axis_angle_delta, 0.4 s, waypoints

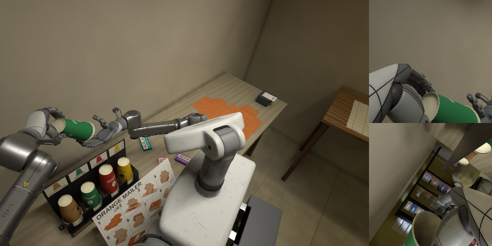R 607 -87 465, 17 68 72, 9 71 -70, 100, tips 9 -7 134, 25 110 135, 6 109 136, -11 108 132. L 603 14 567, 11 -59 -80, -74 48 -46, 52, tips 13 -17 134, 25 -84 135, 7 -84 136, -11 -46 62. Base. Camera 17 325 1164, 28 -67 -69, -87 -48 12

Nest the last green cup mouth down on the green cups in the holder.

right position: -4.0 -6.0 -1.2; gripper: 10.3; thumb: 0.0 -0.4 0.0; index: 0.0 0.2 -0.1; middle: 0.0 0.4 0.0; ring: 0.0 0.5 0.0
left position: -2.8 0.9 -4.0; rotation: 0.56 -0.34 -0.76 21.5; gripper: 3.6; thumb: -0.1 -0.7 -0.1; index: 0.0 0.1 0.0; middle: -0.1 0.6 -0.1; ring: 0.0 0.0 0.0
base: 0.0 0.0 0.0
